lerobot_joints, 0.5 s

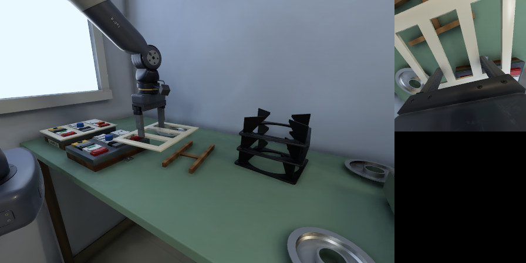R joints -4 36 95 0 48 72, 483 27 891, 1 0 -100, -93 -36 0, 92. Torso joints 490. Base. Camera 198 -523 1085, 63 71 -32, 75 -66 1
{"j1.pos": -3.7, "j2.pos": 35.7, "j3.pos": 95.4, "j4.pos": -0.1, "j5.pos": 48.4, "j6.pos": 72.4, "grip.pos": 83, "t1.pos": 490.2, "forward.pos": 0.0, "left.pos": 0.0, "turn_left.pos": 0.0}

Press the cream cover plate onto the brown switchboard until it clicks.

{"j1.pos": -22.3, "j2.pos": 27.3, "j3.pos": 108.6, "j4.pos": 0.5, "j5.pos": 44.2, "j6.pos": 95.3, "grip.pos": 73, "t1.pos": 490.2, "forward.pos": 0.0, "left.pos": -0.2, "turn_left.pos": 0.0}
